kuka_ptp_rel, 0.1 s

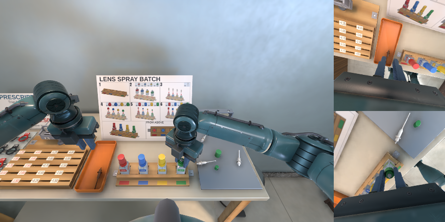R joints 61 23 -75 104 65 -99 113, 401 -52 886, -1 0 -100, -61 -79 1, 24. L joints 48 55 -45 119 68 -105 -128, 412 260 962, 11 1 -99, 2 -100 0, 20. Torso joints 424. Base. Head 0 40. Camera 114 0 1361, 76 0 -64, 0 -100 0

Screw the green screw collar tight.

R: GRIP(15.8)
